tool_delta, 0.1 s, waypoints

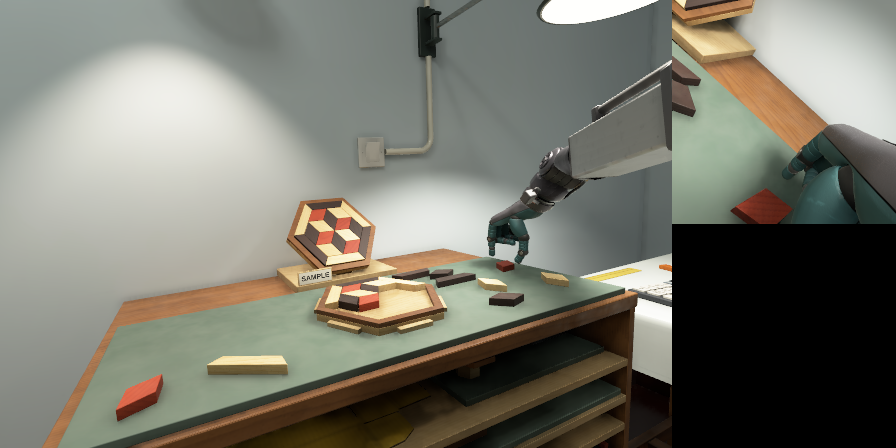R 389 199 804, -3 100 5, -46 -5 89, 31, tips 16 13 122, 15 82 123, 6 36 87, -8 31 78, -18 32 70. Base. Camera 1077, -1 13 99, 100 6 0

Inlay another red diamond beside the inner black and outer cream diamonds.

R500500504500500500499t500500500i500498500m500500500r500500499l500499499 B501500500
